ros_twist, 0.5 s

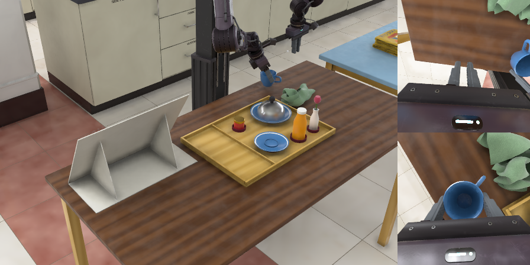R 160 64 67, 32 36 -88, 75 -66 0, 71. L 207 228 144, 0 8 -100, -23 -97 -8, 12. Base. Camera 1028 -1697 1062, -48 68 -56, 82 58 -1

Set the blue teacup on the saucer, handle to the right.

right_twist: {linear: {x: 0.006, y: -0.182, z: 0.108}, angular: {x: 0.01, y: 0.01, z: -0.74}}
right_gripper: {position: 0.061}
left_twist: {linear: {x: 0.000, y: 0.000, z: 0.000}, angular: {x: 0.00, y: 0.00, z: 0.00}}
left_gripper: {position: 0.012}
cmd_vel: {linear: {x: 0.000, y: 0.000}, angular: {z: 0.000}}
